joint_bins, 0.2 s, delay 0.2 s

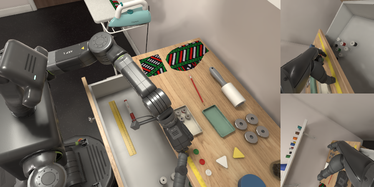R joints 78 80 4 121 76 -91 137, 398 -399 518, 84 54 2, 51 -79 -34, 96, tips 15 -12 123, 21 106 124, 4 106 125, -13 107 122, -28 104 102. L joints 118 -11 -93 69 91 -49 -13, 508 -257 192, 42 0 -91, 0 100 0, 57, tips 14 2 124, 14 -97 125, 6 -44 74, -10 -40 66, -21 -39 60. Torso joints 174. Camera 256 -388 873, 25 48 -84, 91 -41 4

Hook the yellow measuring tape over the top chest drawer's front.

128 128 128 128 128 128 128 255 128 128 128 128 128 128 128 128 128 128 128 128 128 128 128 128 128 128 128 128 128 128 114 128 125 129 128 131 128 128 128 128 128 128 128 128 128 128 128
